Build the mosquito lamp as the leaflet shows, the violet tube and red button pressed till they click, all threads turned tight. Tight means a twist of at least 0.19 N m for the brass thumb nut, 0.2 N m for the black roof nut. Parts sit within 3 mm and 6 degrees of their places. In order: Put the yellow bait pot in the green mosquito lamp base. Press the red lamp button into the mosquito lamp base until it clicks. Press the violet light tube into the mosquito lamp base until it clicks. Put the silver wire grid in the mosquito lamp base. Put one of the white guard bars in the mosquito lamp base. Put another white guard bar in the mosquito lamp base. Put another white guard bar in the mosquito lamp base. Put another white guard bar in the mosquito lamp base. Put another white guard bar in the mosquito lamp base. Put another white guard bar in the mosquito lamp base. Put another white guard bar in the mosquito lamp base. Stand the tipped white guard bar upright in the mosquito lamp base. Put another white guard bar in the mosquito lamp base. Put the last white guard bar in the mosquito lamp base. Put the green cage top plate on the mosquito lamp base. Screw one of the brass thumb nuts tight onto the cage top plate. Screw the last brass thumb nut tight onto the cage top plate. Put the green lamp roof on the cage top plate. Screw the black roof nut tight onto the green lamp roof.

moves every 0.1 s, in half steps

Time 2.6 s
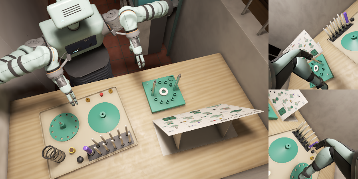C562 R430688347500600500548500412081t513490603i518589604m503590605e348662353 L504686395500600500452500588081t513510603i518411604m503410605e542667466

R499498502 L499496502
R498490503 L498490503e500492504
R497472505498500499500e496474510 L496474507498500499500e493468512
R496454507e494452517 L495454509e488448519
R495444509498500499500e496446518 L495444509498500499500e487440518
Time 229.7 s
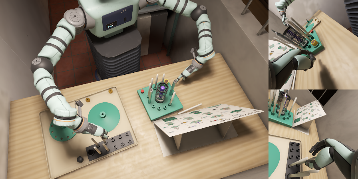C562 R464702305500600500594500465023t513521604i520557605m506557605e400667371 L575737397500600500577500564000t528435579i524407602m505466554e597691482

hold
R503496503
hold
hold
hold
R501516504
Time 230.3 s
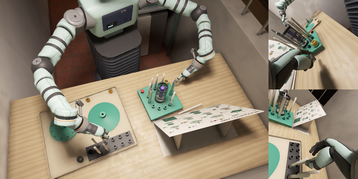C562 R464702305500600500594500465023t513521604i520557605m506557605e401667371 L575737397500600500577500564000t528435579i524407602m505466554e597691482

R501536504
R499536502
R499526502
R499512502
R499502504
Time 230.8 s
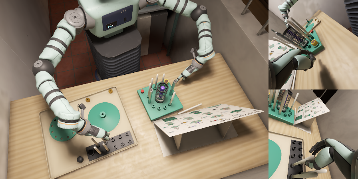C562 R464710305500600500594500465023t513521604i520557605m506557605e400671371 L575737397500600500577500564000t528435579i524407602m505466554e597691482

hold
hold
Rt500503500i500498500m500498500
Rt500505500i500496500m500495500
Ri500496500
Rt500504500i500495500m500495500
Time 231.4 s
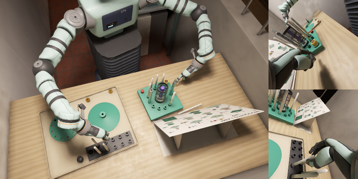C562 R464710305500600500594500465015t513526604i520553605m506553605e400671371 L575737397500600500577500564000t528435579i524407602m505466554e597691482

Rt500504500i500495500m500495500
Rt500504500i500495500m500495500
Rt500504500i500495500m500495500
Rt499504500i500495500m500495500
Rt499500500i500495500m499500500
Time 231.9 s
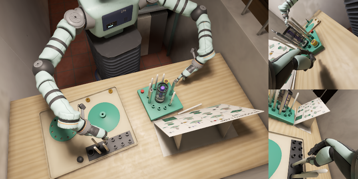C562 R464710305500600500594500465005t513529605i520546605m506547606e400671371 L575737397500600500577500564000t528435579i524407602m505466554e597691482

Rt500502499i499498500m499499499
R499494502t500504499m500498499
R501470503m500497499
R504442506i500500499
R521424518498498499500
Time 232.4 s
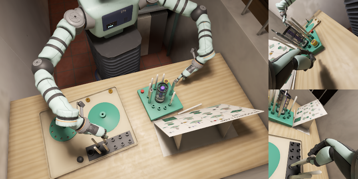C562 R465702306500600500594500465003t513530605i520545605m505548606e400669371 L575737397500600500577500564000t528435579i524407602m505466554e597691482

R540418531498496499500
R561428543500494500500e530464494
R577442551500492500500
R583450553500490500500
R584454556500490500500
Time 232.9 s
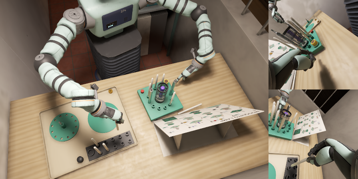C562 R484686318500600500596500472003t513530605i520545605m505548606e407660370 L575737397500600500577500564000t528435579i524407602m505466554e597691482

R583454558500490500500
R581454557500490500500
R582454555500492500500
R582454555500492500500
R582454555501490498500
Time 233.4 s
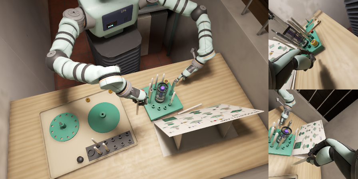C562 R508673333499600500598501481003t513530605i520545605m505548606e423654369 L575737397500600500577500564000t528435579i524407602m505466554e597691482

R582454555501490498500e573472509
R581454557500490500500e575468516
R581452557498490499500
R582452555499492497500
R582454555501492498500
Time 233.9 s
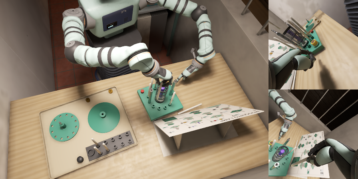C562 R531661348500600500599500490003t513530605i520545605m505548606e443645374 L575737397500600500577500564000t528435579i524407602m505466554e597691482

R583458558500490500500
R581468557498490499500
R578494554499492497500
R570522549499492497500
R547558534498494499500
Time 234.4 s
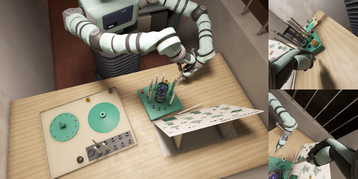C562 R554661362500600499600500498003t513530605i520545605m505548606e466642386 L576737397500600500577500564000t528435579i524407602m505466554e597691482

R527586520e505544487
R509598510501498498500e486552474
R499598504e484554473
R496586501
R497566503
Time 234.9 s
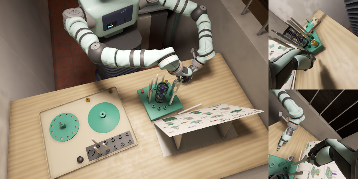C562 R556687364500600499600500499003t513530605i520545605m505548606e464655380 L575737397500600500577500564000t528435579i524407602m505466554e597691482

R497548503
R495532502
R496516501
R496502501
hold
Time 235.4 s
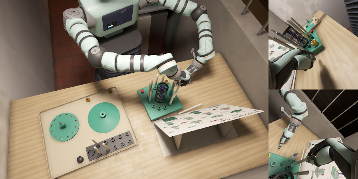C562 R556693364500600500600500499003t513530605i520545605m505548606e462660379 L575737397500600500577500564000t528435579i524407602m505466554e597691482

hold
hold
hold
R493496502
hold
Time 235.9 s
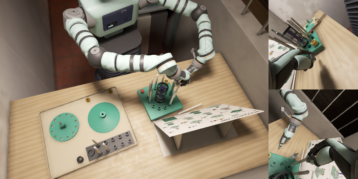C562 R556693364500600499600500500003t513530605i520545605m505548606e462660379 L575737397500600500577500564000t528435579i524407602m505466554e597691482

hold
R496496501
hold
R494498500
R487512502
R478524503
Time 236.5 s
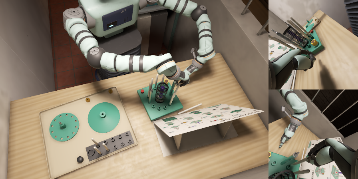C562 R555694364500600499600500499003t513530605i520545605m505548606e461660378 L575737397500600500577500564000t528435579i524407602m505466554e597691482

R482524502
R491518501
R497514501502500501500
R500510500
R510504491508500507500
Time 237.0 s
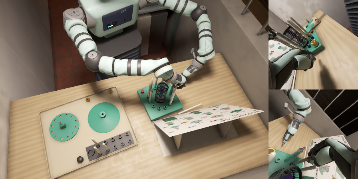C562 R553700363500600500600500499003t513530605i520545605m505547606e459664376 L575737397500600500577500564000t528435579i524407602m505466554e597691482

R515502482514502514500
R514502484512512515500
R510502491507530511500
R503500497497562509500
R497498501490592511500e501458504
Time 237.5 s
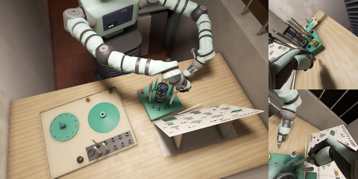C562 R557701360490599510596513474003t513530605i520545605m505547605e469661383 L576737397500600500577500564000t528435579i524407602m505466554e597691482

R495498502488608510500
R499498504488610509500
R502498505488600509500
R503498503490590509500
R503496514485572507500
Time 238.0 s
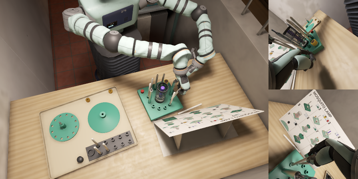C562 R558701360490599510532513406003t513530605i520545605m505547605e481654396 L575737397500600500577500564000t528435579i524407602m505466554e597691482

R502496541469536504500
R499496551467490503500e491462501
R494498530490438505500
R494500506512404509500
R497500497520390509500
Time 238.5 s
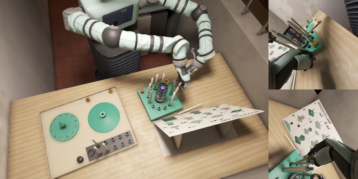C562 R559701367487599493555501416003t513530605i520545605m505547605e476648393 L575736397500600500577500564000t528435579i524407602m505466554e597691482

R498498495521386507500
R498496495521386506500
R493496495519400500500
R483496494514436490500
R475498493508468484500
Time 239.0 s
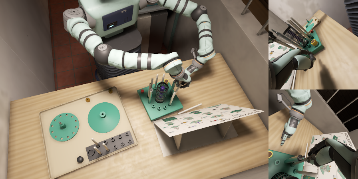C562 R558701365489599497599511494003t513530605i520545605m505547605e467661382 L576737397500600500577500564000t528435579i524407602m505466554e597691482

R470498494506488483500e453516470
R474498495505498485500
R485498499
hold
R499498502500500500500
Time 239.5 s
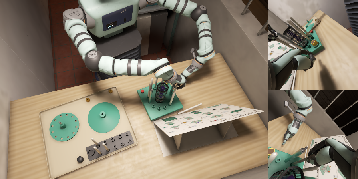C562 R554702364499600500600501499003t513530605i520545605m505547605e459663376 L575737397500600500577500564000t528435579i524407602m505466554e597691482

hold
R496498501t500506498i499498500m500496499
R496502501t500507497m500496498
R496504501i499497499
hold
